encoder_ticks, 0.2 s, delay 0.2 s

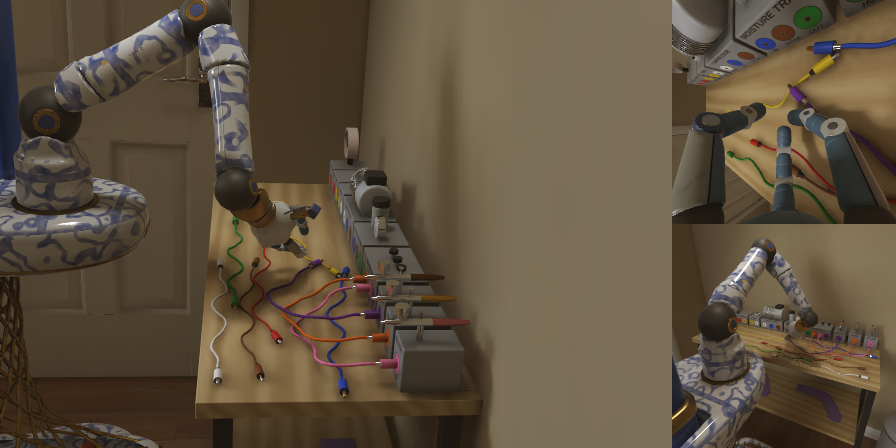R joints -5 52 -38 120 -79 -75 -154, 526 -27 57, 48 59 -64, -42 -48 -77, 23, tips 0 -32 147, 12 7 147, -12 7 146. Torso joints 531. Base. Camera 405 -1501 660, 13 93 -35, 99 -11 6
1989,2637,1616,3409,1146,1200,293,23,0,-32,147,12,7,147,-12,7,146,531,0,0,2048

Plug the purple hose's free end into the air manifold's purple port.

2000,2675,1636,3371,1180,1212,303,23,0,-33,147,12,6,147,-11,7,146,531,0,0,2048
